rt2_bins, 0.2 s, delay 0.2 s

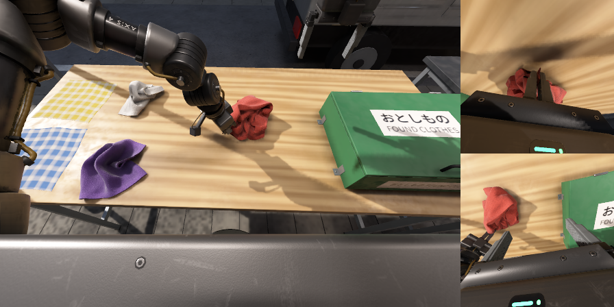R 583 -247 1075, 0 0 -100, 0 -100 0, 110. L 511 10 849, 20 -28 -94, 81 59 0, 5. Base. Head 0 58. Camera 119 0 1315, 53 0 -85, 0 -100 0

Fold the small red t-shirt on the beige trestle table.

0 128 128 128 128 128 128 0 134 124 159 128 128 128 255 128 128 128 128 128
